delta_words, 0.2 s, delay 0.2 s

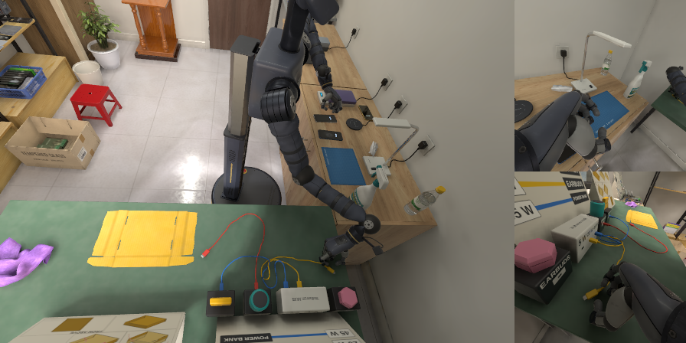R 409 902 220, 2 89 -46, -100 -1 -5, 15, tips 17 26 106, 18 68 107, 7 44 74, -10 40 66, -21 39 60. L 481 756 957, -26 64 -72, -94 0 34, 13, tips 18 -27 106, 17 -67 108, 6 -44 74, -10 -40 66, -21 -39 60. Base. Camera 917, 10 81 58, 99 -13 0

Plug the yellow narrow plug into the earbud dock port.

R right 2 up 4 away 4 open 1t500500500i500501500m500500500r500500500l500500500 L right 0 close 1t500500500i500500500m500500500r500500499l500500499 B500500500
